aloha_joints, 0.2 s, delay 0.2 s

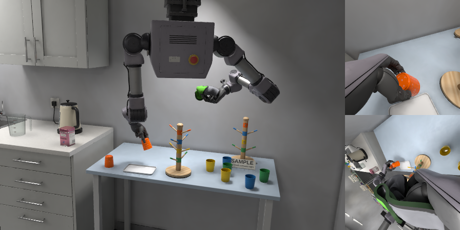R joints -6 49 121 113 -84 96, 328 -192 1284, -30 93 20, 13 25 -96, 3, tips 17 30 125, 21 50 125, 5 47 126, -12 43 55, -28 41 51. L joints -3 -4 92 23 -70 -12, 397 152 968, -30 -32 -90, -94 28 21, 43, tips 15 -18 124, 23 -75 125, 5 -75 125, -12 -43 56, -28 -40 51. Torso joints 746. Base. Camera -1498 201 1568, 97 -11 -22, -11 -99 3
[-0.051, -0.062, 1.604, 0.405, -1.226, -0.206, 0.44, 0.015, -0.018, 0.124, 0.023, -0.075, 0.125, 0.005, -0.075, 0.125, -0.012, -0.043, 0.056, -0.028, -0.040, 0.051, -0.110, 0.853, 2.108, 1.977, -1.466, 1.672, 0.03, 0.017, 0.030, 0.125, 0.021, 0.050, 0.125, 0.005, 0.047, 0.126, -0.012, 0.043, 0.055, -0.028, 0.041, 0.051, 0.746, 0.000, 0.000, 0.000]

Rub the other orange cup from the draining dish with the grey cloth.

[0.109, -0.070, 1.482, 0.494, -1.355, 0.059, 0.29, 0.018, -0.047, 0.117, 0.022, -0.060, 0.122, 0.005, -0.061, 0.121, -0.012, -0.043, 0.056, -0.028, -0.040, 0.051, -0.120, 0.938, 2.161, 2.080, -1.340, 1.201, 0.00, 0.016, 0.042, 0.121, 0.020, 0.042, 0.123, 0.005, 0.042, 0.123, -0.012, 0.044, 0.055, -0.028, 0.040, 0.051, 0.746, 0.000, 0.000, 0.000]
